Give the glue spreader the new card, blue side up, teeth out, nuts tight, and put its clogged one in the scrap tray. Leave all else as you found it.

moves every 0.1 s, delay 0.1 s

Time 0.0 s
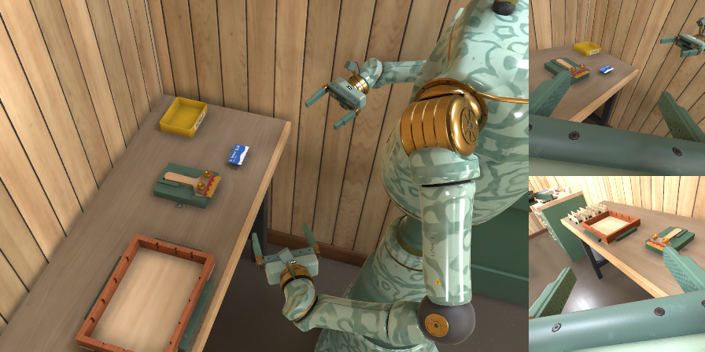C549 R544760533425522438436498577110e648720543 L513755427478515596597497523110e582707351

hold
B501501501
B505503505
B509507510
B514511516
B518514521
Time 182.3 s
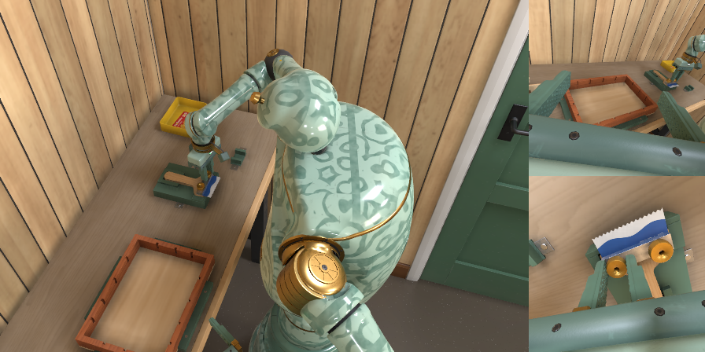C549 R460810517500600500437500422023e514737562 L466755360437515576576497564110e573736311

R500500500500533500500
R500500500500514500500
hold
hold
R500499500500500500514
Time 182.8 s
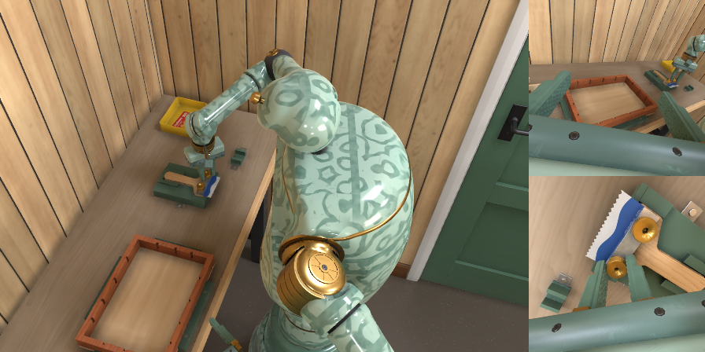C549 R460810517500600500412500453024e514737562 L466755360437515576576497564110e573736311

hold
hold
hold
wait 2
R500492500
R500483500500499501500
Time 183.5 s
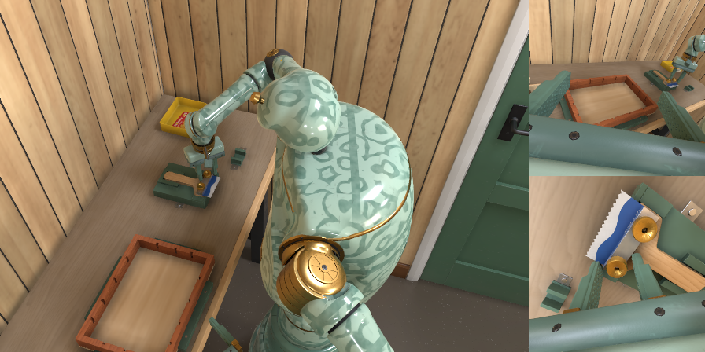C549 R460809517500600500412500453038e514736562 L466755360437515576576497564110e573736311

R498477500502494505500
R496474501504489508500
R492471502505486509500
R488468502505485509500
R483468503505485509500
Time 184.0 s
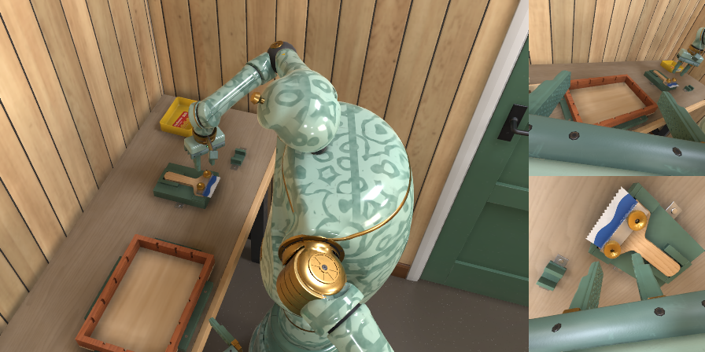C549 R456794518486599505423492437038e516730564 L466755360437515576576497564110e573736311

R481470504506486509540
R484476504507486509540
R489483502507487509540
R494491501505492506532
hold
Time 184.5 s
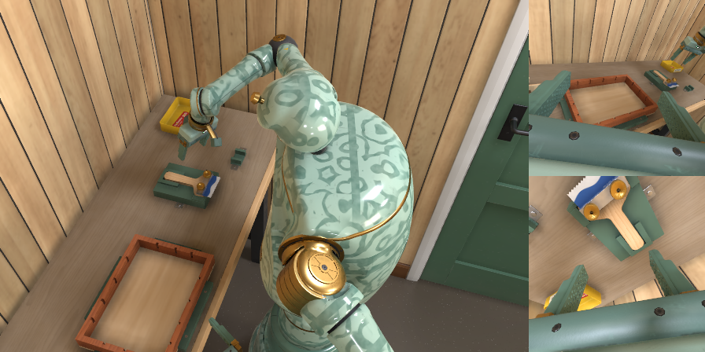C549 R449783519470595511441490420092e517727565 L466755360437515576576497564110e573736311

hold
hold
hold
hold
hold
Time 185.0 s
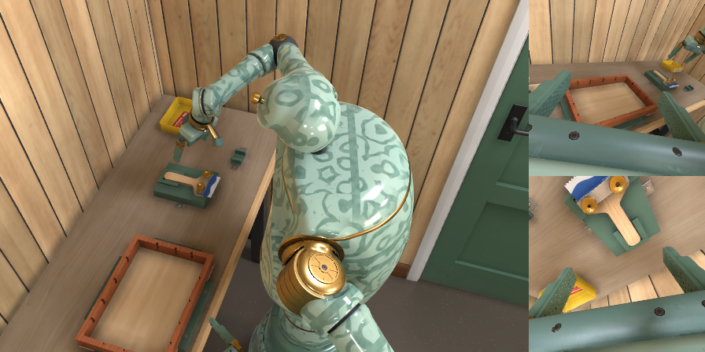C549 R449783519469594511441490420109e517727565 L466755360437515576576497564110e573736311

hold
hold
hold
hold
hold
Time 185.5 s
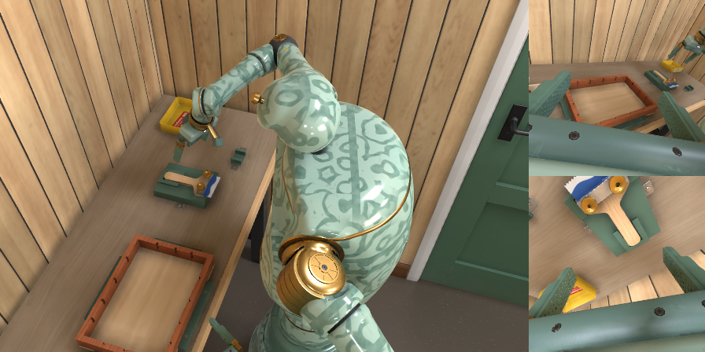C549 R449783519469594511441490420109e517727565 L466755360437515576576497564110e573736311

done
